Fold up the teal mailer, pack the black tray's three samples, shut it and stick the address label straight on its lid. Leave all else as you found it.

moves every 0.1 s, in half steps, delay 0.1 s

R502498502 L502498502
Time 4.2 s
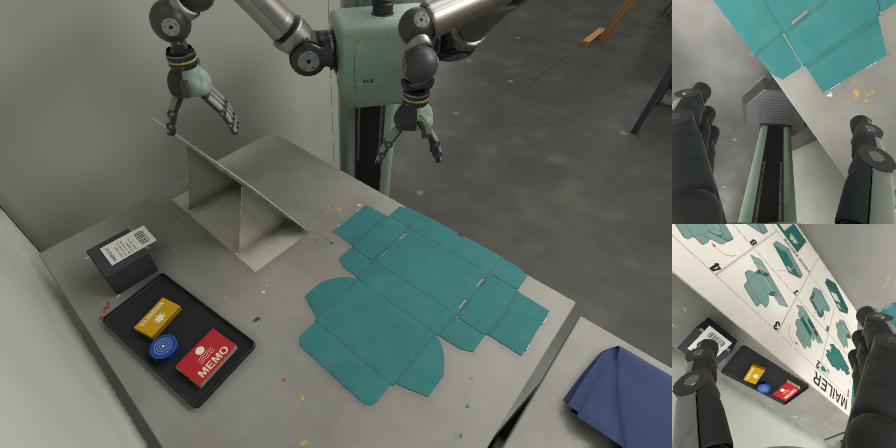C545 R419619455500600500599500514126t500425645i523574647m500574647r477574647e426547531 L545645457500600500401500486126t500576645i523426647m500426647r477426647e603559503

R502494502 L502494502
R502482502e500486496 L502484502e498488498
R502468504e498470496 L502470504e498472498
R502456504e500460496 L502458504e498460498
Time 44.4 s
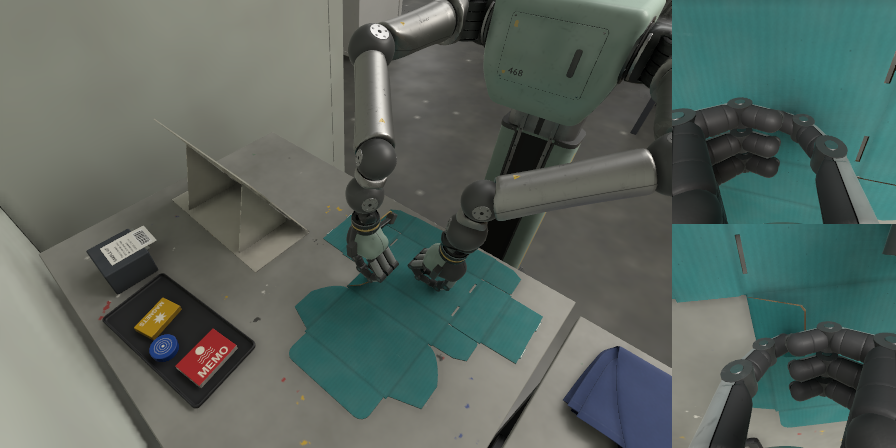C545 R516681391505600495574493433000t500500645i523511608m500512609r477511608e518579464 L555691389491598519571519433000t500498643i523489608m500489608r477489608e627587368

R515524487502500502500
R511522491
R508520494 Lt500528511
R506516496t500500501
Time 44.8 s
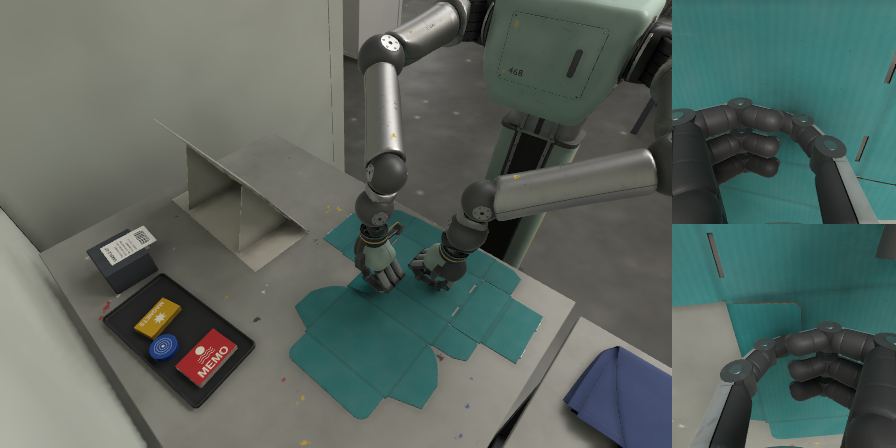C545 R519686388504600496574494433000t500501644i523511608m500512609r477511608e523583459 L555691389491598519571519433000t500498643i523489608m500489608r477489608e627587368

R502510498
R500500500
R496480504t500499501e496482502
R492460508t500499501
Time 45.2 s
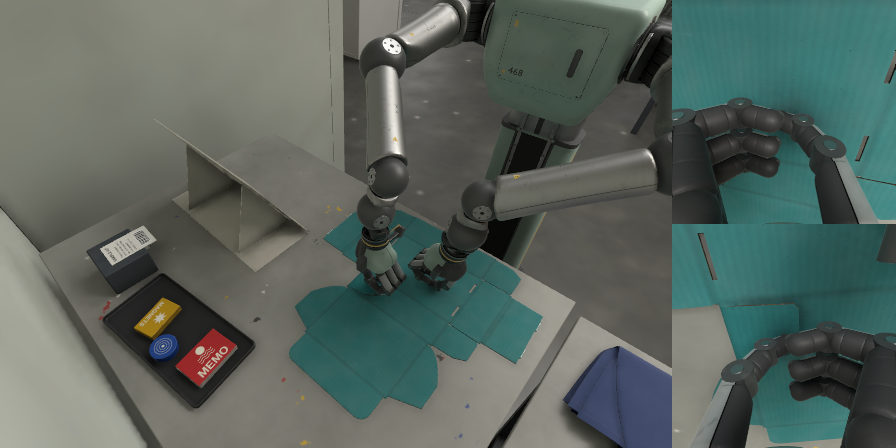C545 R520687388504600496574494434000t500501644i523511608m500512609r477511608e524585458 L555691389491598519571519433000t500498643i523489608m500489608r477489608e627587368

R492450508498500498500
R494448506496500496500t500499501
R485450513494500494500 Lt500529510
R477448523494500492500
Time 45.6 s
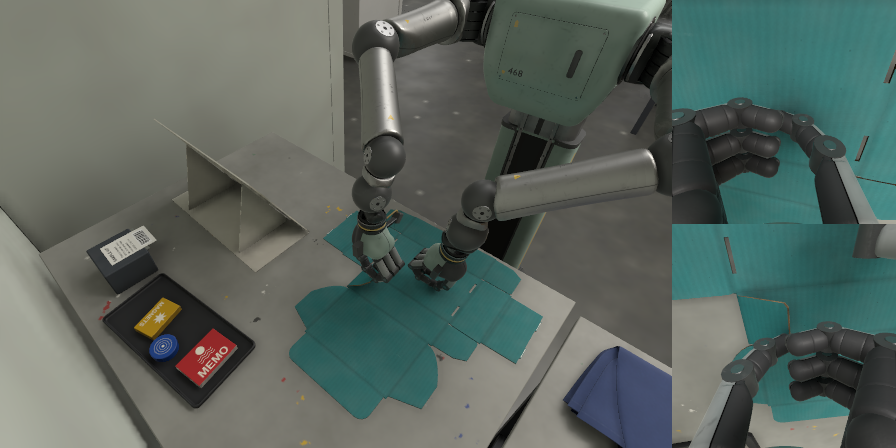C545 R518676389506600494574492434000t500500645i523511608m500512609r477511608e520577462 L555691389491598519571519433000t500498643i523489608m500489608r477489608e627587367

R466450532494500492500
R464456534494500492500
R475472523
hold
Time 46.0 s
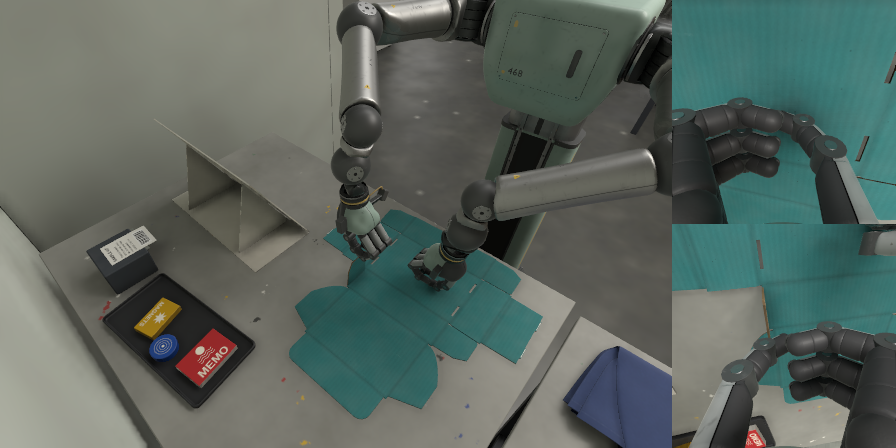C545 R511666396511599489574484434000t500500646i523511608m500512609r477511608e512572473 L555691389491598518571519433000t500499643i523489608m500489608r477489608e627587367

hold
R502500498
hold
R500500508
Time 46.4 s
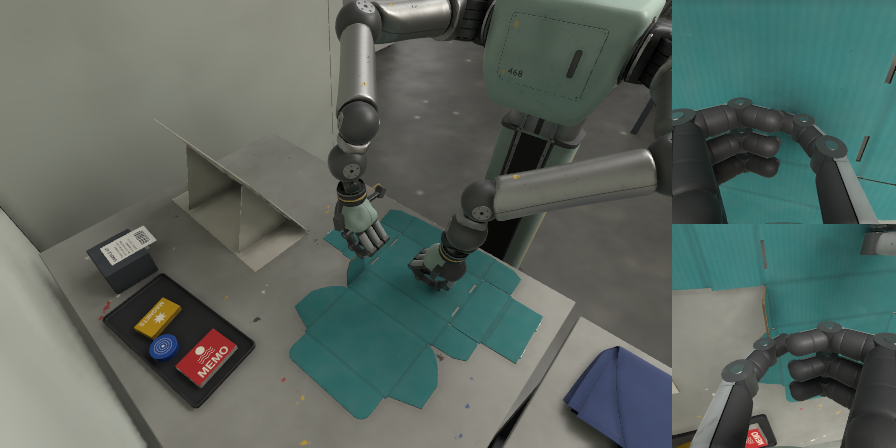C545 R511666396512599490574484434000t500500646i523511608m500512609r477511608e511571474 L555691389491598519571519433000t500499643i523489608m500489608r477489608e627587368

R490500541502500502500
R480500577504500504500e469482560
R473500597506500506500 Lt500528511
R475500599508500506500
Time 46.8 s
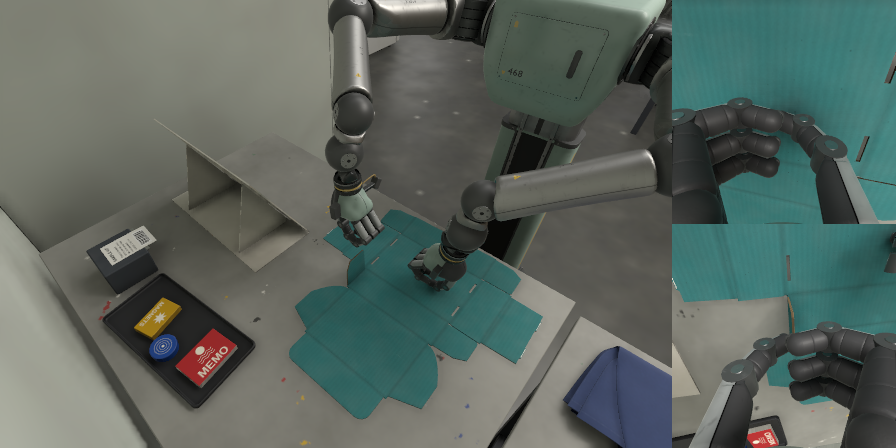C545 R508666407509599491574487434000t500500646i523511608m500512609r477511608e507569481 L555691389491598519571519433000t500499643i523489608m500489608r477489608e627587368

R477500595508500506500
R477500595508500506500
R475500595506500506500
R477506591506500506500
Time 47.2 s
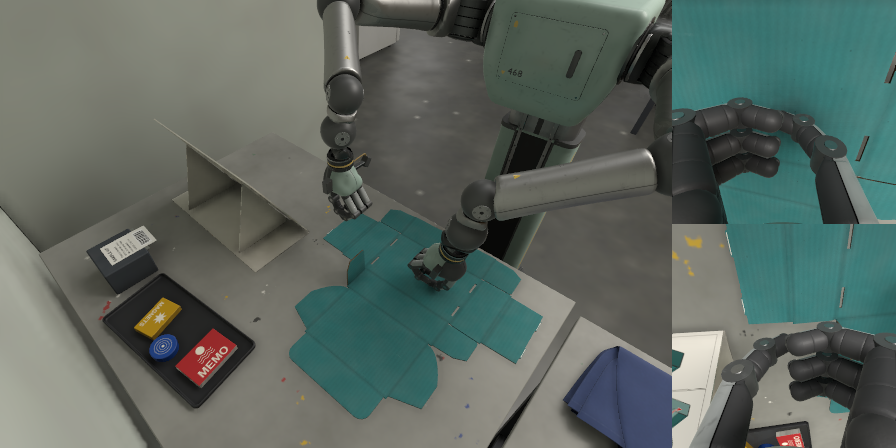C545 R502666429504600496574494434000t500500646i523511608m500512609r477511608e501567498 L555691389491598518571519433000t500499643i523489608m500489608r477489608e627587367

R480522579508500504500e491500548
R485540559506500502500
R490554536504500502500
R497562518
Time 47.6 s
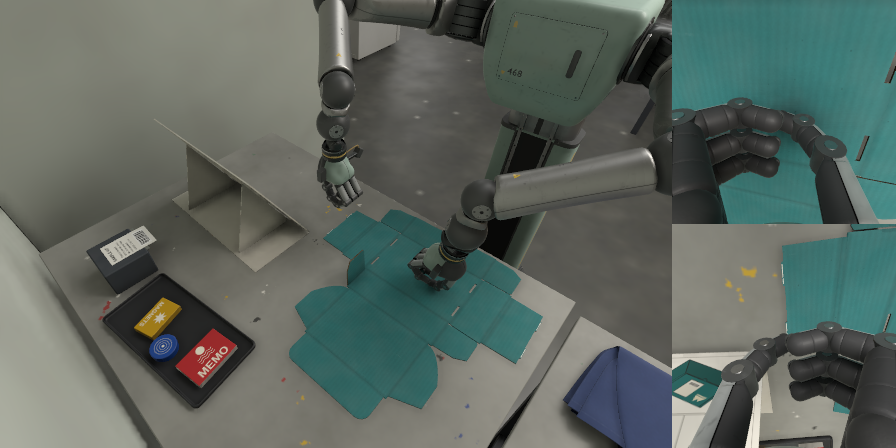C545 R497672445501600499574499433000t500500646i523511608m500512609r477511608e498567510 L555691389491598518571519433000t500499643i523489608m500489608r477489608e627588368

R500564504
R502562500 Lt500527510
R502552498
R502544498500498502500
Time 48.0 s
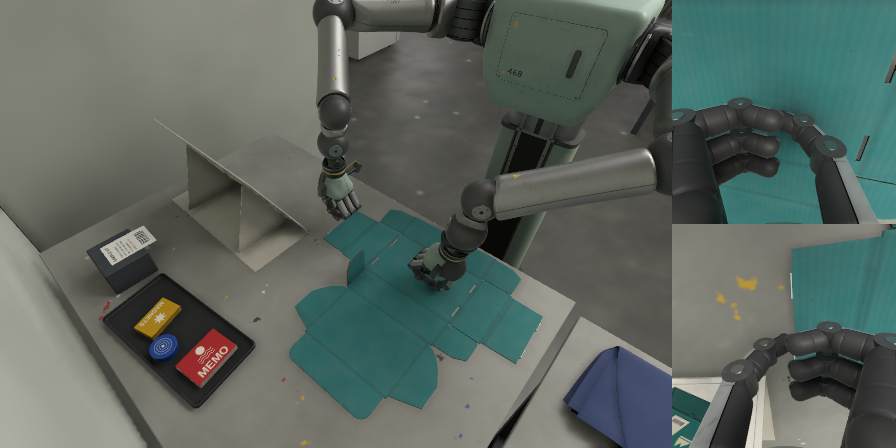C545 R497686446501600500574500433000t500500646i523511608m500512609r477511608e498575509 L555691389491598518571519433000t500499643i523489608m500489608r477489608e627588367

R506528494
R515512487
R519506483
R521504483
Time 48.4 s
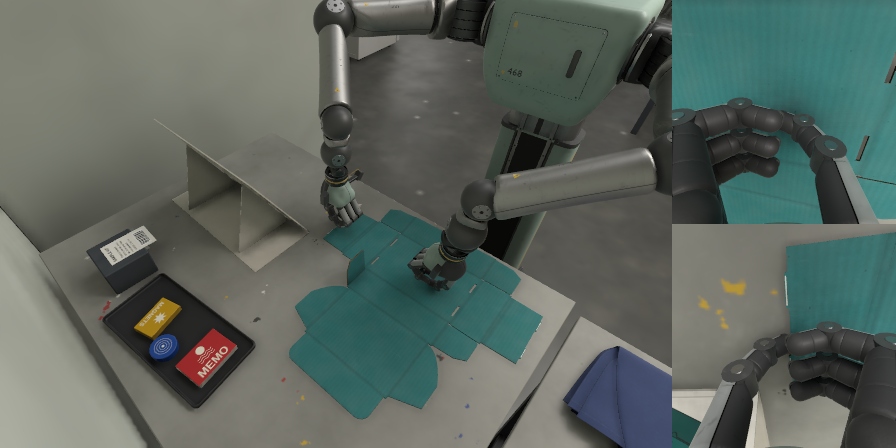C545 R498690444500600500575500434000t500500645i523511608m500512609r477511608e498578506 L555691389491598518571519433000t500499643i523489608m500489608r477489608e627588368

R517504487t500501500
hold
R510504493t500506498e503500490
R508502492t500507497e503498490
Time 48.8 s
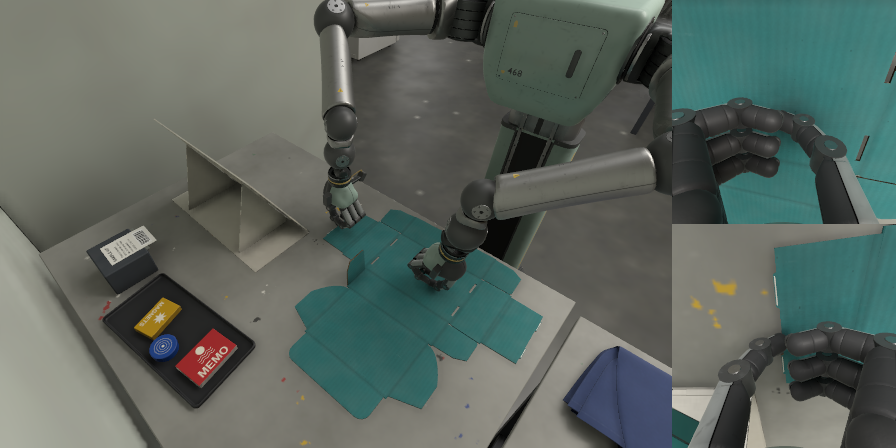C545 R500690443499600500575501434000t500495647i523511608m500512609r477511608e498578505 L555691389491598518571519433000t500499643i523489608m500489608r477489608e627588368

Rt500508496e500498496
Rt500509496 Lt500526510
Rt500510495
hold
R508502494t500511495
R508498494t500511495
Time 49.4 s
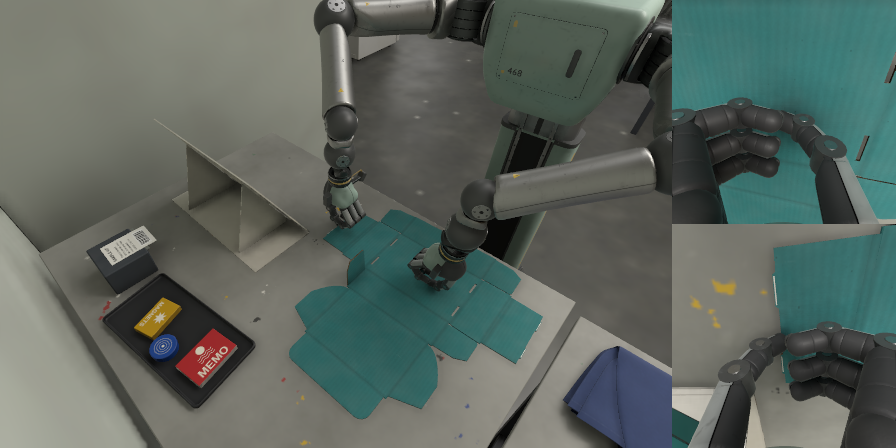C545 R500690443499600501575501434000t500496647i523511608m500512609r477511608e498577504 L555691389491598518571519433000t500499643i523489608m500489608r477489608e627587368

R506492494t500512494
R506484494t500513494
R508476494t500513493 Lt500526509
R510474493t500514493
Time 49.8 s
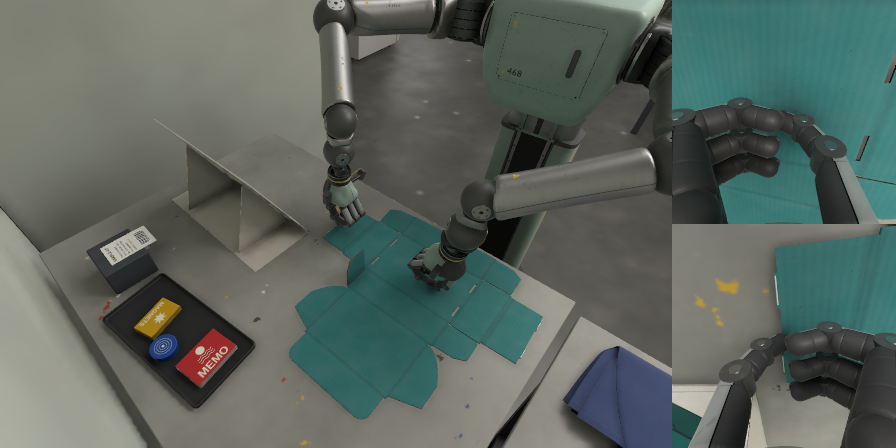C545 R500688443499600501575501434000t500497647i523511608m500512609r477511608e498576505 L555691389491598518571519433000t500499643i523489608m500489608r477489608e627587367

R513474489
R515474485504500502500t500514492 Lt500526510
R519474483508500506500t500514492
R521474479509500511500t500514492
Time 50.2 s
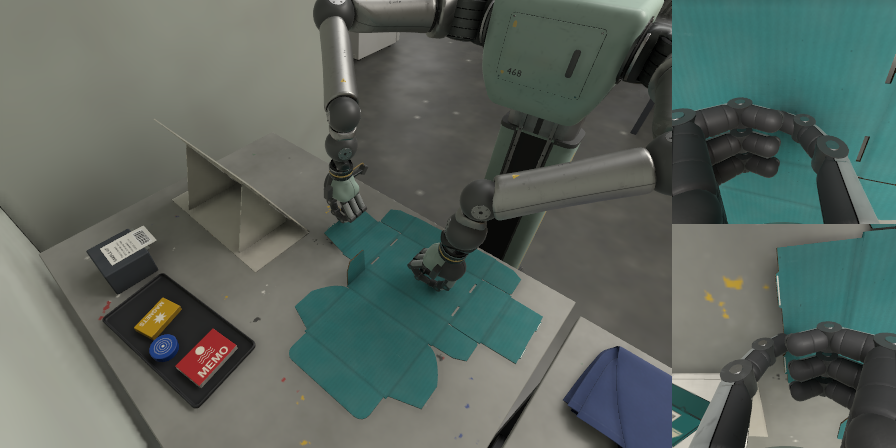C545 R500683443497600503575504433000t500498646i523511608m500512609r477511608e499574504 L555691389492598518571519433000t500499642i523489608m500489608r477489608e627588367

R523474477509500513500
R525476475511498513500t500515491
R527478473511498513500
R532480470513500515500 Lt500525511
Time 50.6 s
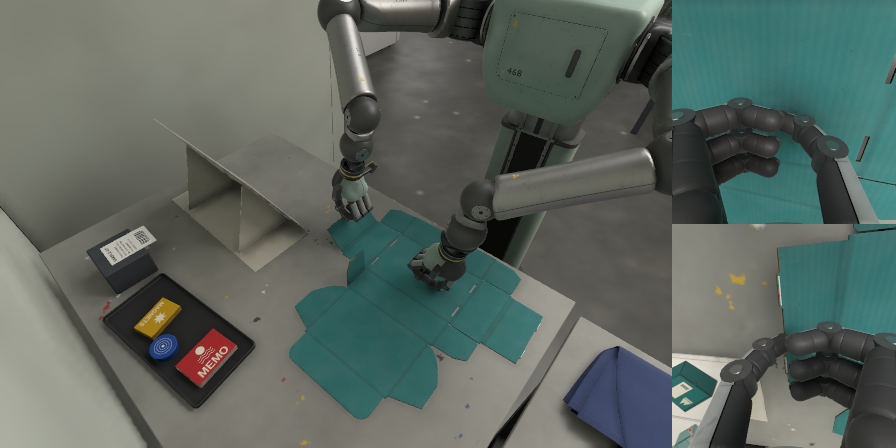C545 R503677440487598512574518435000t500499646i523511608m500512609r477511608e501570495 L555691389491598518571519433000t500499642i523489608m500489608r477489608e627588368

R534482468513500515500e538480420
R532488468509498511500e540472430
R530494470506498506500e533482448
R525498475502500502500t500509495e524490463
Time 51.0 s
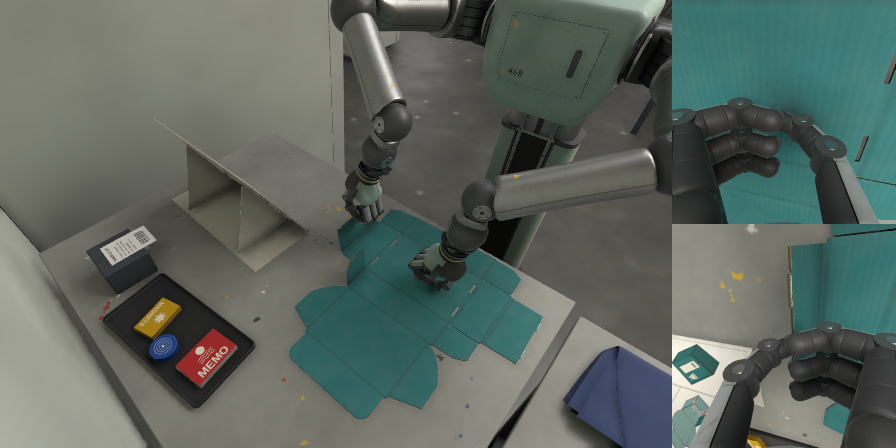C545 R509673435477595520572530437000t500507640i523511608m500512609r477511608e509565480 L555691389491598518571519433000t500498643i523489608m500489608r477489608e627588368

R519500481t500506496e520492471
R511498489t500493505
Rt500489507 Lt500528511
Rt500488508
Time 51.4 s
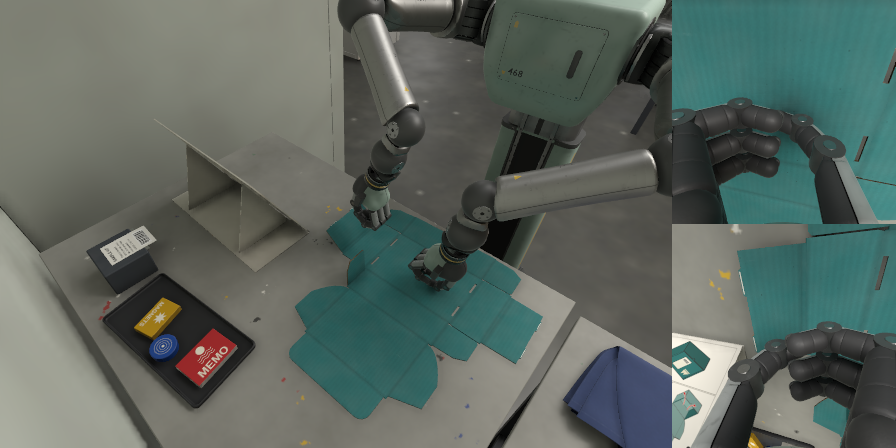C545 R513673431477595521571531437000t500511639i523511608m500512609r477511608e513563474 L555691389491598519571519433000t500497643i523489608m500489608r477489608e627588367

hold
Rt500495502
Lt500528510
R489496509494500494500
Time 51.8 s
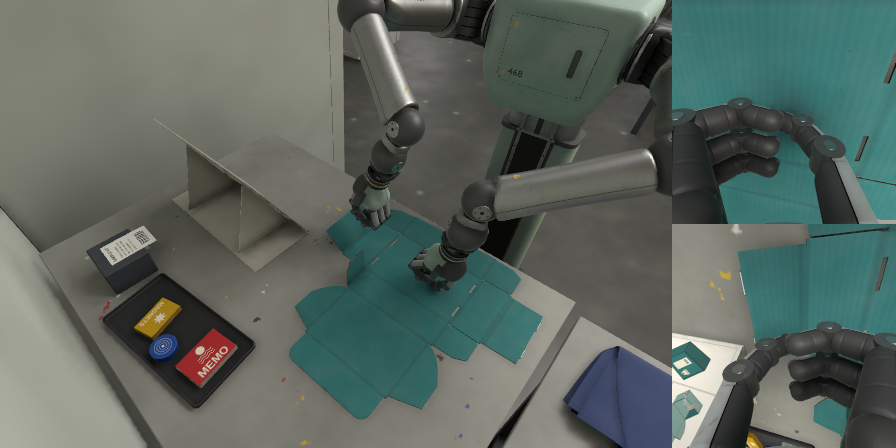C545 R513673432477595521571531437000t500501645i523511608m500512609r477511608e513563474 L555691389491598519571519433000t500498643i523489608m500489608r477489608e627587367

R473492525487500483500
R462486536479500477500 Lt500529510
R460482538475500475500
R464478534475500473500
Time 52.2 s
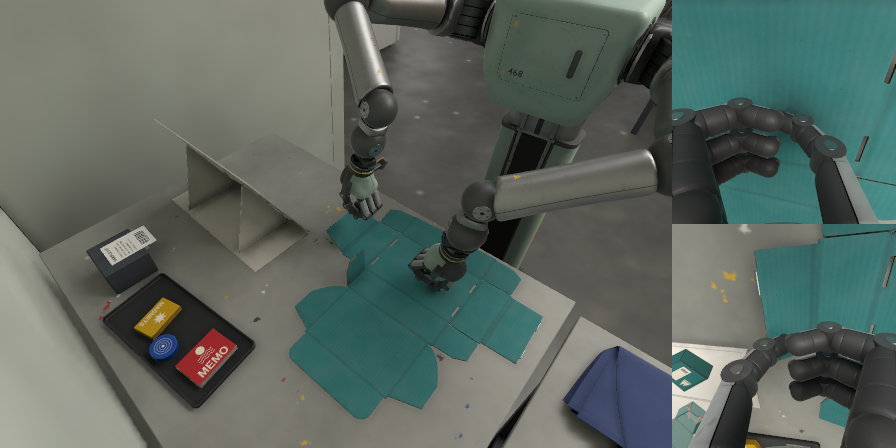C545 R507670437489599509574514434000t500500645i523511608m500512609r477511608e505562489 L555691389491598519571519433000t500498643i523489608m500489608r477489608e627588367

R470476528475500473500
R479480519481500481500
hold
R500498498500500498500
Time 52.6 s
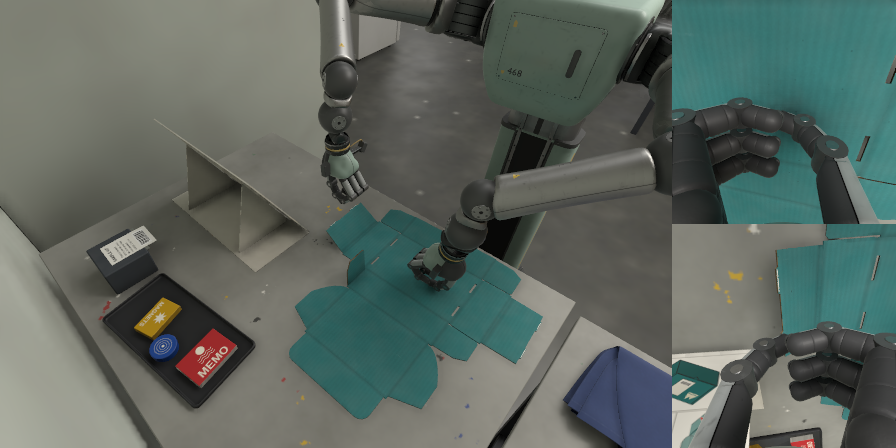C545 R501666442506600494575491434000t500500645i523511608m500512609r477511608e499563513 L555691389491598518571519433000t500500643i523489608m500489608r477489608e627588368

hold
Lt500527511
R524500505502506500500 Lt500527511
R563504513504518502500
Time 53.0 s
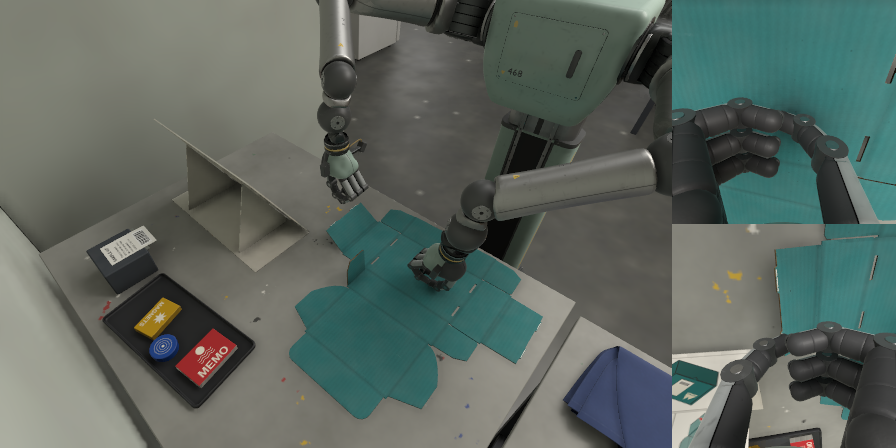C545 R502666442506600494574492434000t500500645i523511608m500512609r477511608e499563513 L555691389491598519571519433000t500499643i523489608m500489608r477489608e627588368

R591506517504526504500
R599506515504526504500
R599506515506526504500
R599506515506526504500
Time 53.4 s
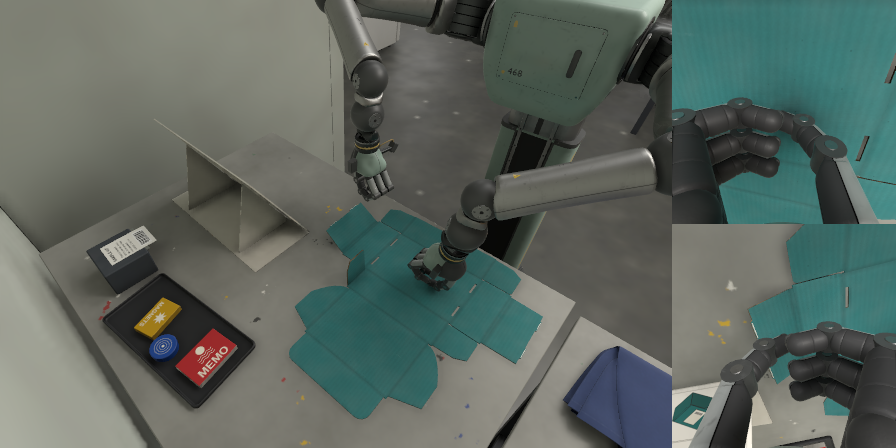C545 R521667446503600496561496421000t500500645i523511608m500512609r477511608e499564512 L555691389491598518571519433000t500499643i523489608m500489608r477489608e627587368

R596510507504528502500e511498445
R592514497504530502500e514502431
R587520487502532502500
R581524478502534500500
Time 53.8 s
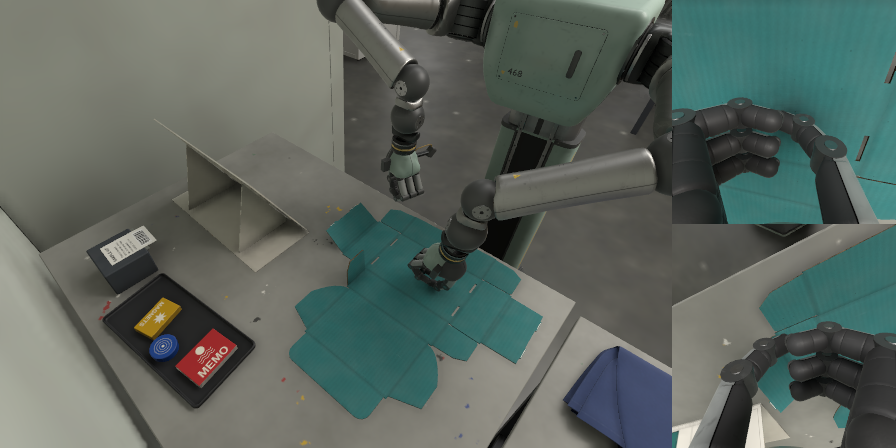C545 R541670447500600499543500410000t500500645i523511608m500512609r477511608e501565501 L555691389491598518571519433000t500499643i523489608m500489608r477489608e627588368

R576526472500534500500
R576528470500536500500
R576530468498536500500e534530422
R576530468498534500500e536526426
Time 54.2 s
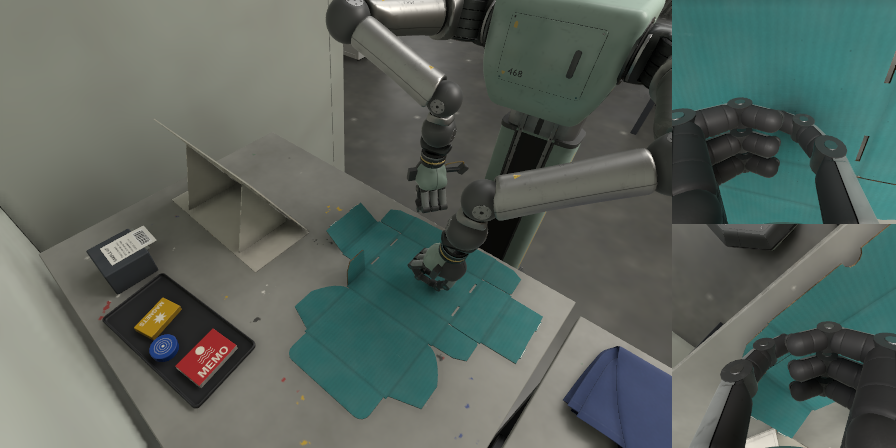C545 R558676442500600500517501402000t500500645i523511608m500512609r477511608e506570483 L555691389491598518571519433000t500499643i523489608m500489608r477489608e627588368

R566532472498532500500
R549536477500530500500
R531538480500526500500
R515540485498522498500
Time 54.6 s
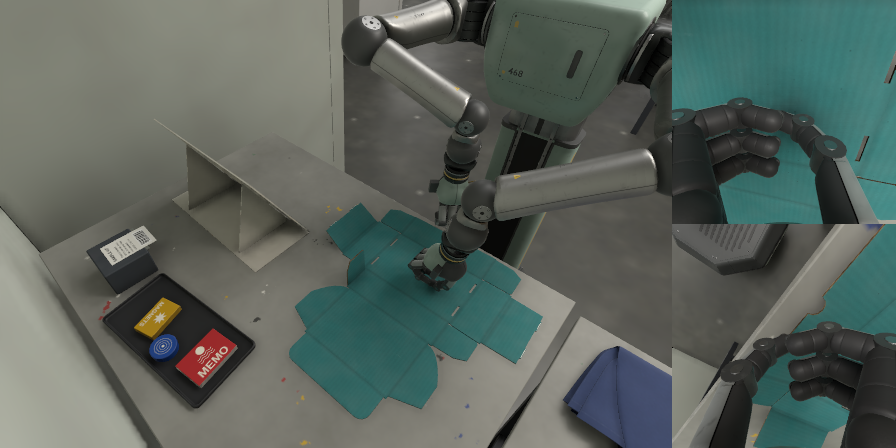C545 R571683436499600501494501400000t500500645i523511608m500512609r477511608e514577469 L555691389491598519571519433000t500498643i523489608m500489608r477489608e627588368

R503534486498516500500
R491522485500510500500
R485512483
R481506479t500503499
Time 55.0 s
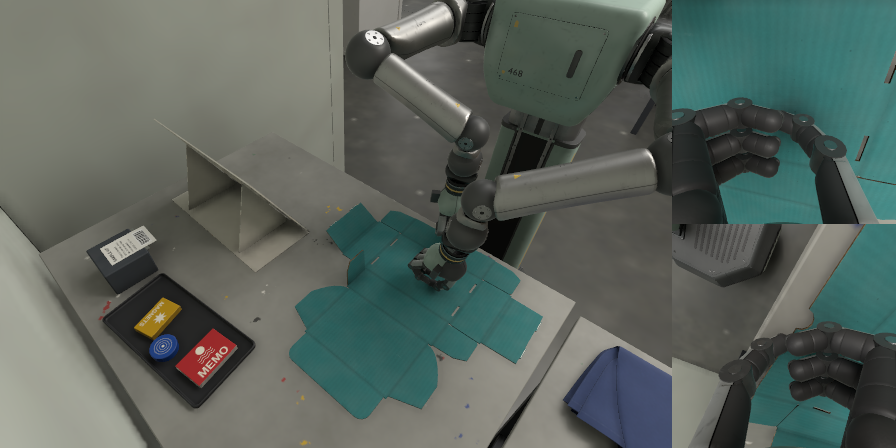C545 R572689433500600501483501401000t500496646i523511608m500512609r477511608e516584466 L555691389491598518571519433000t500499643i523489608m500489608r477489608e627588368

R481502483
Rt500506498
hold
Rt500509496
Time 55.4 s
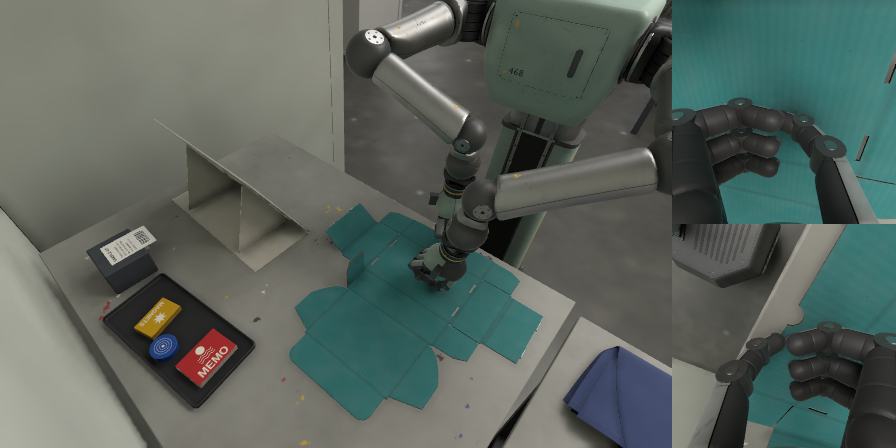C545 R571689431501600501483501401003t500492648i523511608m500512609r477511608e516584466 L555691389491598518571519433000t500499643i523489608m500489608r477489608e627588368

Rt500511496
R486502495t500512495
R486498497t500513495
R486492499498498504500t500514494
R488488497t500516493
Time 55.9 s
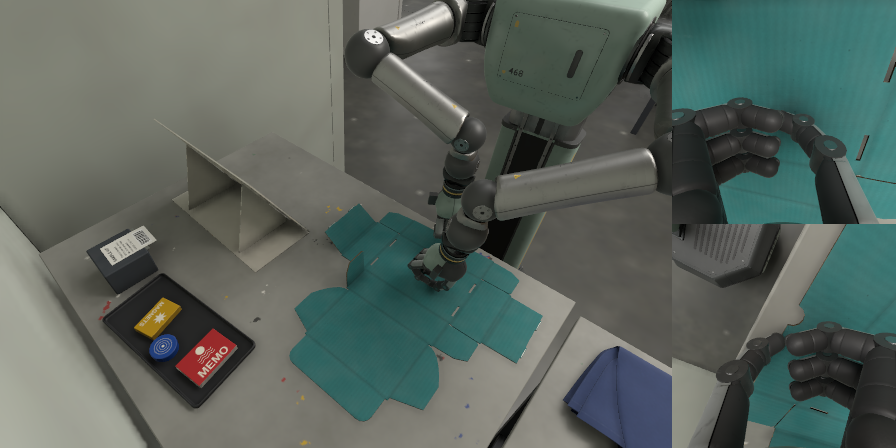C545 R570689432501600501483501401002t500493648i523511608m500512609r477511608e516584467 L555691389491598518571519433000t500499643i523489608m500489608r477489608e627588368

R488484493t500516492e498484502
R490482491498500502500t500517492e498478502
R489480489t500518491
R487480487t500519490
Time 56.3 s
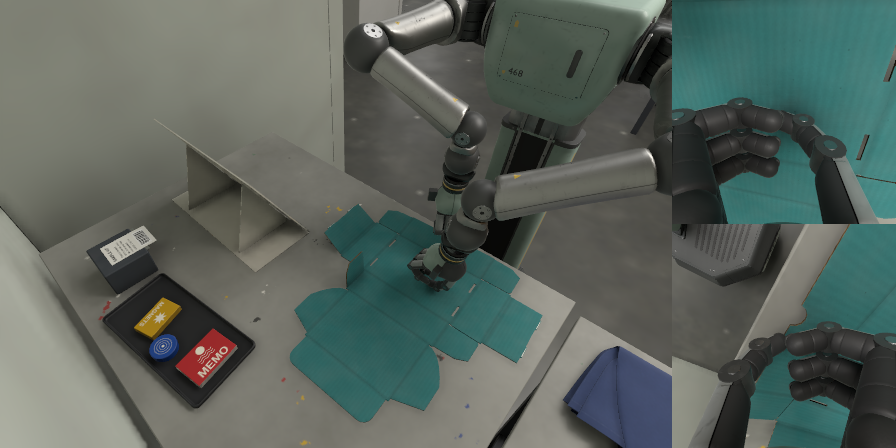C545 R570686432501600501483501401000t500495647i523511608m500512609r477511608e515581467 L555691389491598518571519433000t500499643i523489608m500489608r477489608e627588368

R485478483t500519490
R483476481t500520489 Lt500527510
R479474477t500520489
R477476475t500520488
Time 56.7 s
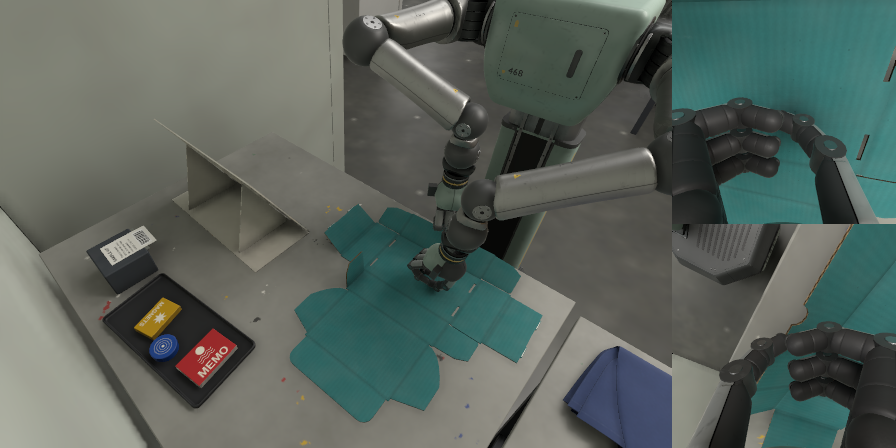C545 R568681431501600501484501401000t500497647i523511608m500512609r477511608e515577468 L555691389491598518571519433000t500499643i523489608m500489608r477489608e627588368

R481484477t500520488
R485494481
hold
hold
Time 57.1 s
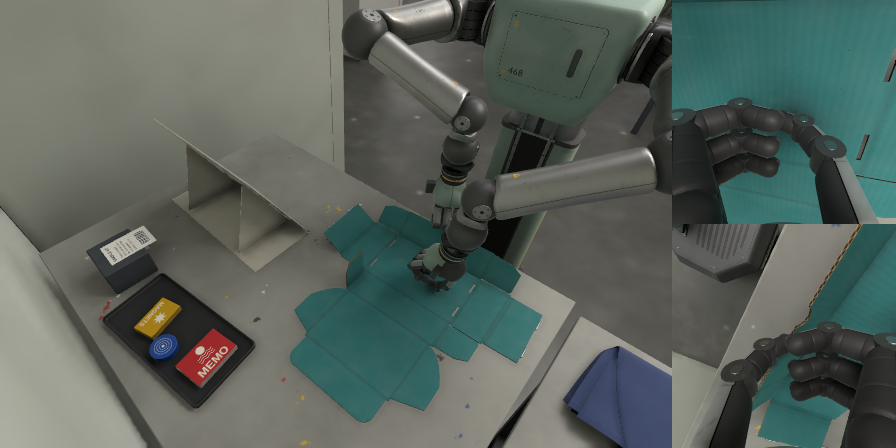C545 R566677429501600501484501401000t500501644i523511608m500512609r477511608e514575469 L555691389491598518571519433000t500499643i523489608m500489608r477489608e627588368

hold
hold
Rt500514492
Rt500513493
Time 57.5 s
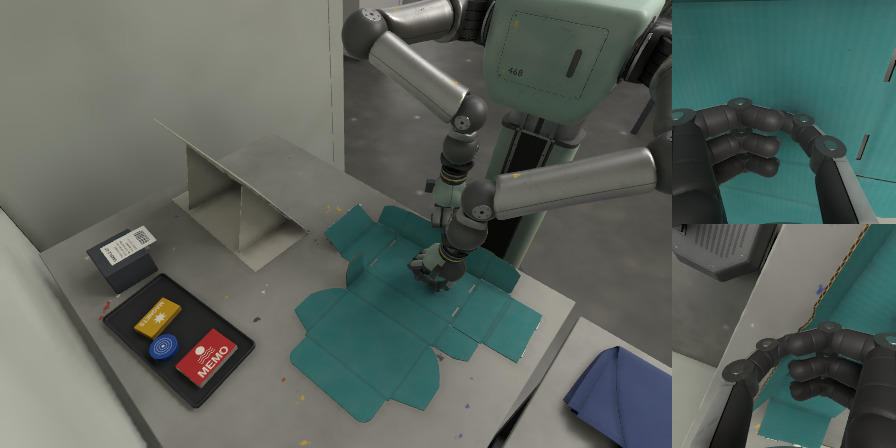C545 R566677429500600501484501401000t500504643i523511608m500512609r477511608e514574469 L555691389491598518571519433000t500499643i523489608m500489608r477489608e627588368

R497508490498498500500
R499506512498486500500t500512494 Lt500527509
R502510532498476500500t500511494
R502528538500476502500t500509495
R498544536500478502500t500503498
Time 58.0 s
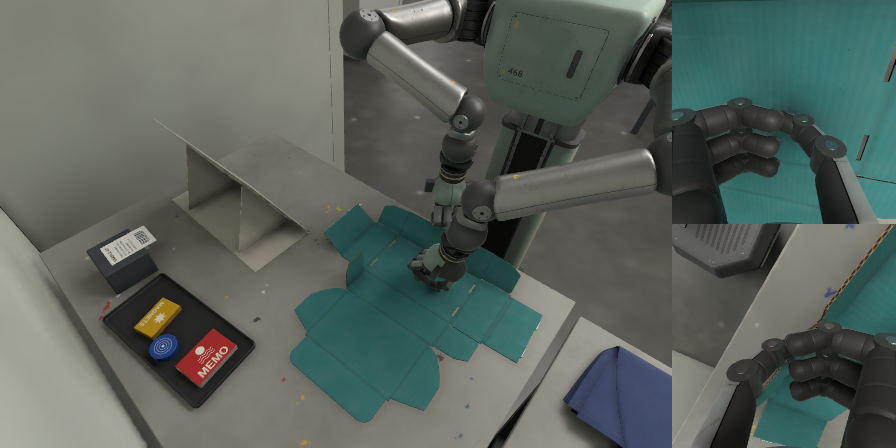C545 R566678432501600500493500400000t500511640i523511608m500512609r477511608e513575471 L555691389491598518571519433000t500498642i523489608m500489608r477489608e627588368

R491552526500478500500t500501500e494528508
R479552515500476500500t500498501e494526508
R462538498500470502500t500496502e491512512 Lt500527511
R451520485500468502500t500495503
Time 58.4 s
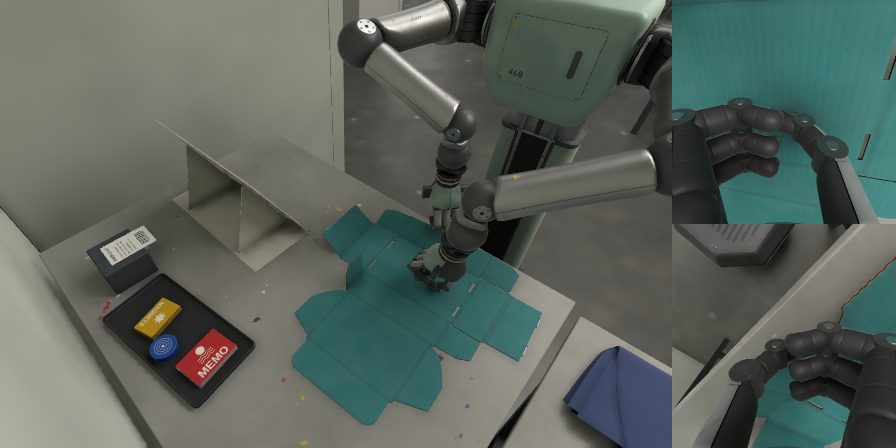C545 R566688438501600500510500401000t500512638i523511608m500512609r477511608e512580472 L555691389491598518571519433000t500499642i523489608m500489608r477489608e627588368

R455492485500466502500t500495503 Lt500526511
R465468488500466500500t500498502
R471460488498464500500t500497502
R469462488498466502500t500497503 Lt500525510
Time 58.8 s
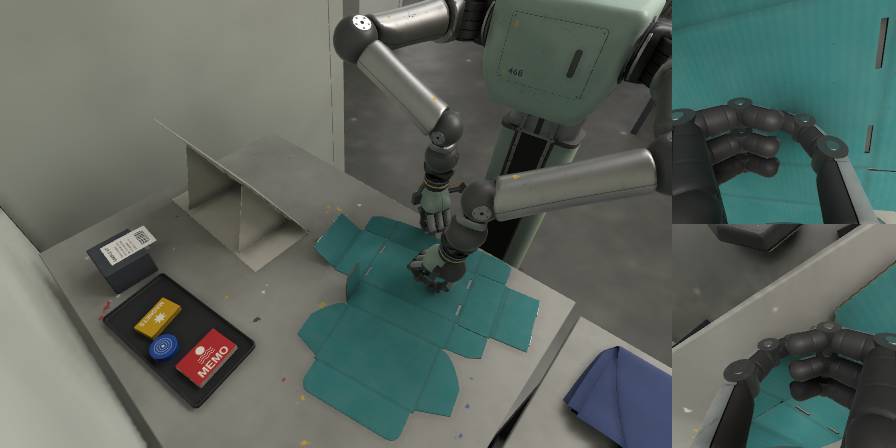C545 R559687437501600501535500407000t500504643i523511608m500512609r477511608e510577475 L554691388491598518572519433000t500500643i523489608m500489608r477489608e627587368

R463466486494466504500t500496503
R459472482490466503500t500496503 Lt500525510
R457478480488466505500t500496502
R455482476488466507500t500496502e493476524 Lt500525510
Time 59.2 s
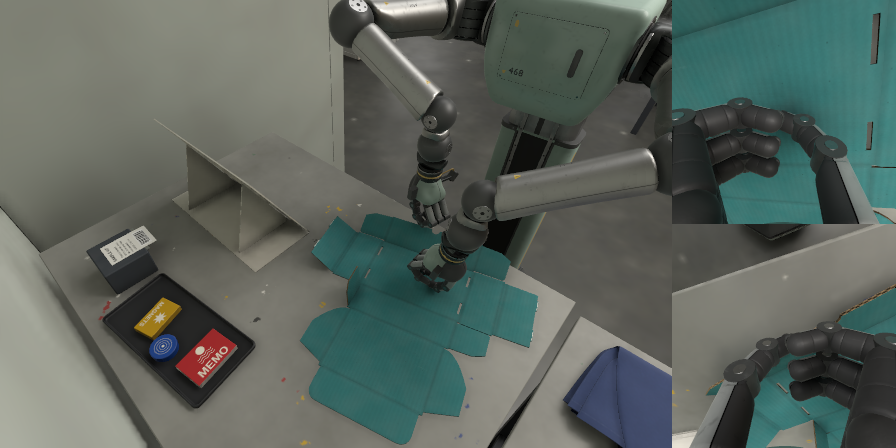C545 R553680434501600496558497419000t500502645i523511608m500512609r477511608e507571481 L554691388491598518572519433000t500499643i523489608m500489608r477489608e627587368

R453490473490466507500
R454496471488468507500t500495502
R455504472488470507500t500495502 Lt500524509
R455510472490472507500t500494503
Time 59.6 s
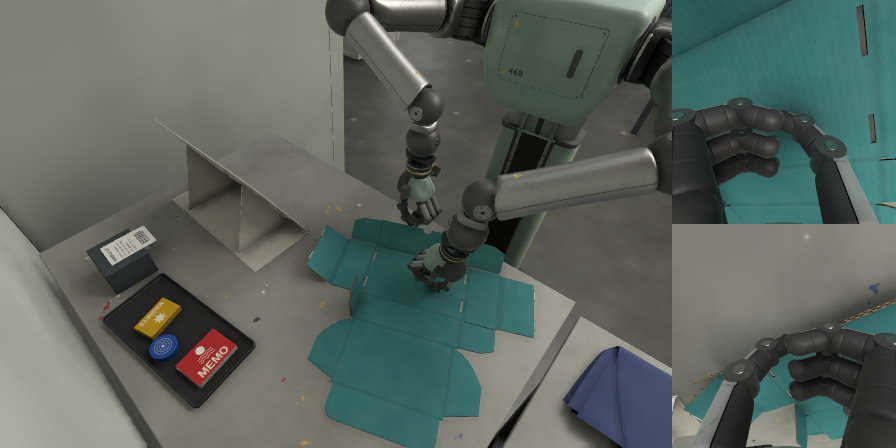C545 R545677430499599488577493437000t500502644i523511608m500512609r477511608e505567486 L555691388490598517572519433000t500500644i523489608m500489608r477489608e627587368

R461514472490482505500t500492504
R468518470490492503500
R475522473492498504500t500490505 Lt500522509
R479522473492502504500t500489506 Lt500520508
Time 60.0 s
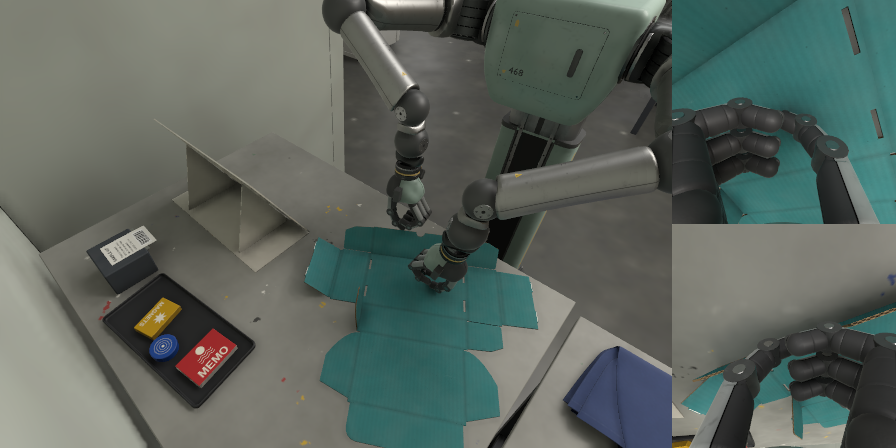C545 R539678427498598481586492449000t500506641i523511608m500512609r477511608e503568491 L555691388491598517572518433000t500502644i523489608m500489608r477489608e627587368

R485520475494502502500t500488506 Lt500519508
Rt500487508 Lt500518508
R499504490502498500500t500487508 Lt500517508
R508496498506496500500 Lt500516507
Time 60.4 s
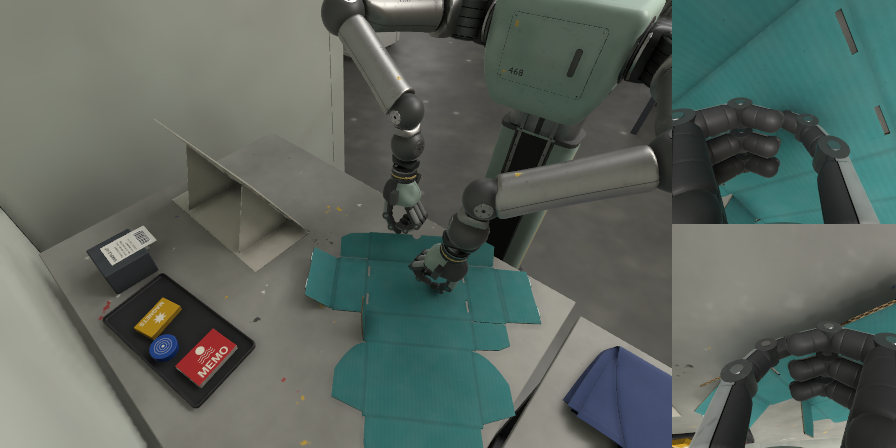C545 R537680426497598478586491449000t500503641i523511608m500512609r477511608e503570491 L555690388491598517572518433000t500503645i523489608m500489608r477489608e627587368

R519492513510490503500t500488507e509482482 Lt500515507
R529488528514484503500e511476481 Lt500515507
R536492540516480501500t500495502e511482481 Lt500515508
R536502542516478501500t500506497
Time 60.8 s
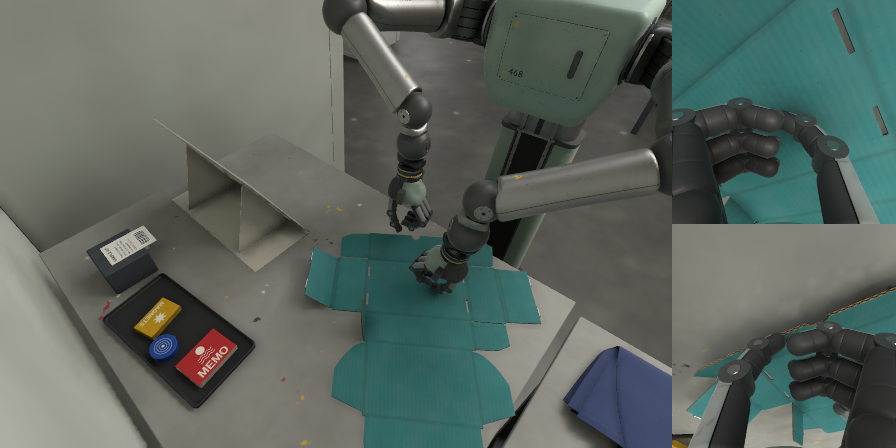C545 R542678428498599485590495456003t500491649i523511608m500512609r477511608e504567488 L556691387492598517572518433000t500500643i523489608m500489608r477489608e627587367

R534514540516474499500t500509496
R530522534516474499500t500509496 Lt500515508
R519516521510484499500t500506497
Lt500514508
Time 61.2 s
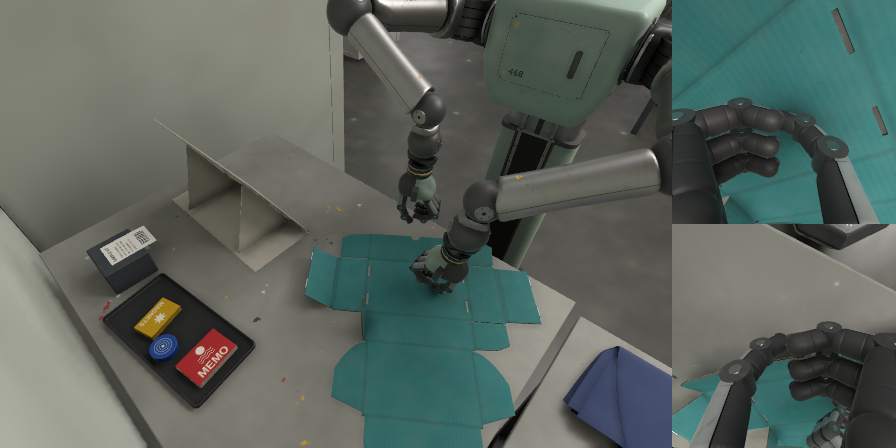C545 R549681437499600497596500473000t500497647i523511608m500512609r477511608e507567483 L556691387492598517572518433000t500500643i523489608m500489608r477489608e627587367

R498500502
R498500502
hold
hold
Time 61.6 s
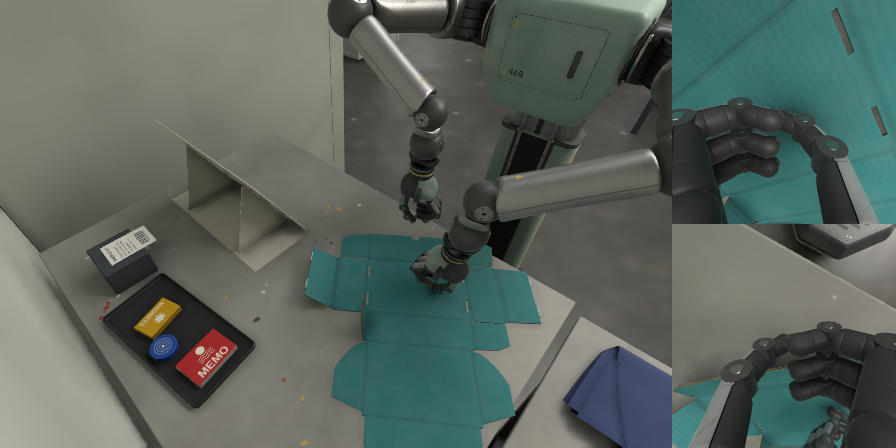C545 R550681438500600498597500474000t500500645i523511608m500512609r477511608e507567482 L556691387492598517572518433000t500500643i523489608m500489608r477489608e627587367

R498500502
R498500504 Lt500514508
hold
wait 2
R485478487500498500500 L505508518
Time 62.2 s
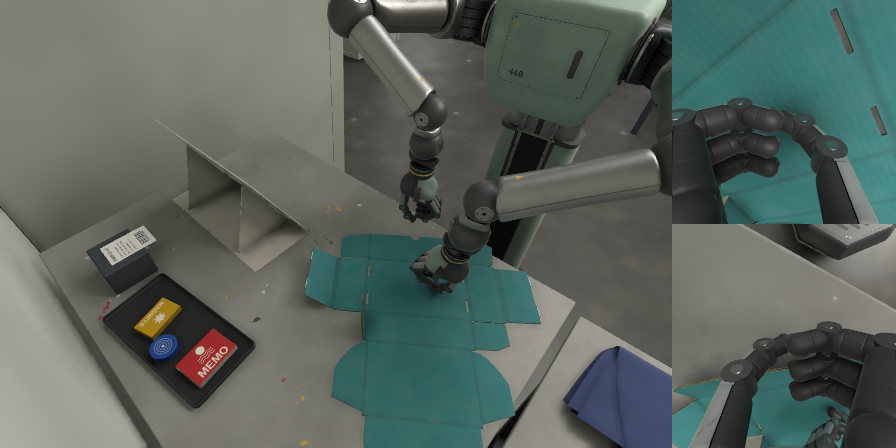C545 R550681438500600498597500474000t500500645i523511608m500512609r477511608e507567483 L556691387492598517572518433000t500499643i523489608m500489608r477489608e627587367

R467458472498496498500 L507486518t500514509
R450468457496496496500e497480516 L511466513500496496500
R441490449494494496500e498494508 L518456507496490498500t500510505
R439500443494492496500e500504498 L532462508494478502500t500496498
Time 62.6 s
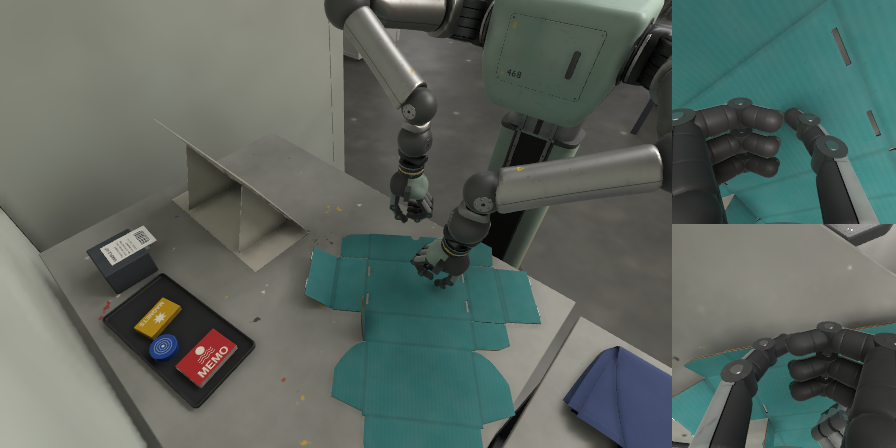C545 R541676431502600496597497477000t500500645i523511608m500512609r477511608e506563486 L557686390493598517573517434004t500511651i523489608m500489608r477489608e628585367

R437504442494494496500 L549480511490468501500t500490495
R437504440494494498500 L553490513488462501500t500489494
R437504442494494498500e503510486 L551494515488460499500t500492495e529496488
R435504442494494496500e509514474 L553498515488460499500e523496491
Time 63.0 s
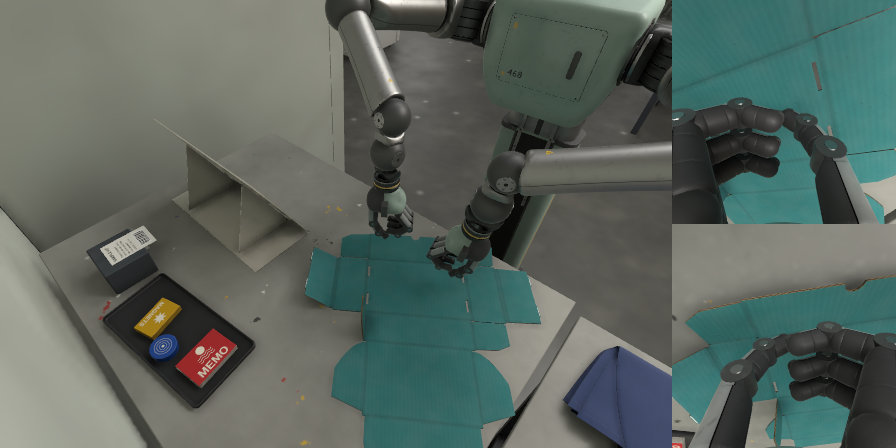C545 R527676417505600492598493483000t500500645i523511608m500512609r477511608e506565485 L567682392489599507587513453000t500503648i523489608m500489608r477489608e637583362

R435506442494492496500e512520469 L553500513488460501500
R447518451496494498500e508538472 L553504515488462501500
R458530462496496498500e505552474 L549510513490464501500
R477546481e507548476 L534526510492476500500
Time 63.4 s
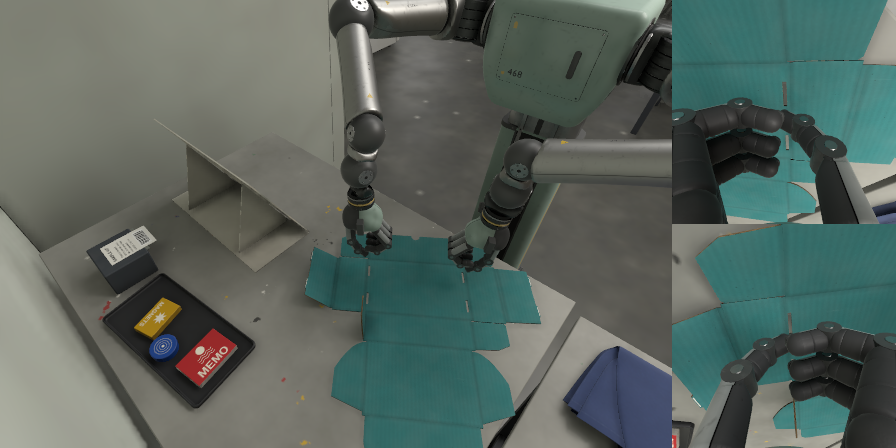C545 R514679405509599490599490488000t500500645i523511608m500512609r477511608e508569480 L578682394487599495597511480000t500500645i523489608m500489608r477489608e642582360

R492552496 L516538507496488500500
R500536502 L506530504
R504510502498500502500
L502500502
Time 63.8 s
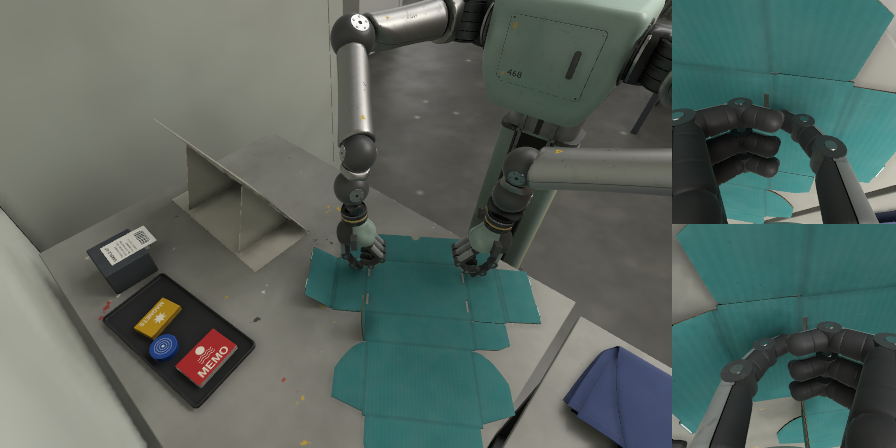C545 R512688403510599489599489488000t500500645i523511608m500512609r477511608e509577476 L581688395488599491599511488000t500500645i523489608m500489608r477489608e641587361

R502496502
hold
hold
hold
